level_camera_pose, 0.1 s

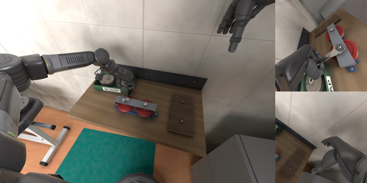R 248 148 340, 0 100 0, 24 0 97, 96, tips 15 -12 123, 21 106 124, 4 106 125, -13 107 122, -28 104 102. L -65 477 462, 4 100 4, -100 4 8, 5, tips 17 -32 106, 18 -60 108, 6 -45 63, -10 -43 56, -22 -42 51. Base. Head 14 46. Camera 1412, -1 73 68, 100 2 0
R562537335500600500524500597096t500500500i500500500m500500500r500500500l500500500 L484619366504600504400504508005t500500500i500500500m500500500r500500500l500500500 B500500500 E500500

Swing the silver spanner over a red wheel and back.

L485619365505600504401504513000t500495497i501507497
